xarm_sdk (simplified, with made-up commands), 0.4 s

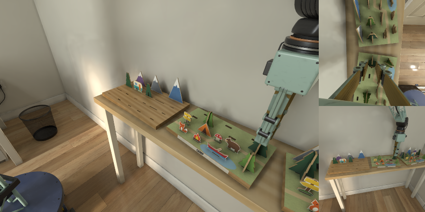R 1075 181 860, 0 0 -100, -59 -80 0, 29. Camera 844 -232 1184, -18 82 -54, 98 21 0
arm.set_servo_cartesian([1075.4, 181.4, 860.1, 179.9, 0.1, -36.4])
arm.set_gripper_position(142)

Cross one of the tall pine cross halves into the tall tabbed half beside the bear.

arm.set_servo_cartesian([1075.0, 181.5, 852.3, 180.1, -0.1, -36.4])
arm.set_gripper_position(2)
